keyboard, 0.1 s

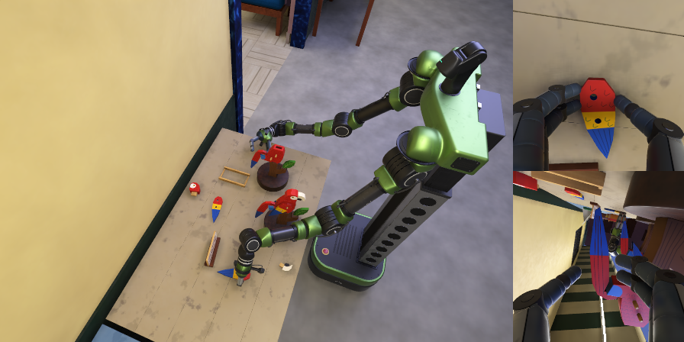R 38 1243 1002, -31 0 -95, 90 32 -29, 44, tips 0 -31 146, 12 29 146, -12 30 147. L -22 1350 397, 0 100 0, -32 0 -95, 40, tips 0 28 145, 12 -30 146, -12 -29 146. Base. Camera 1366, 2 82 58, 100 -2 0

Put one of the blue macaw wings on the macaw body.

L> r5 x15
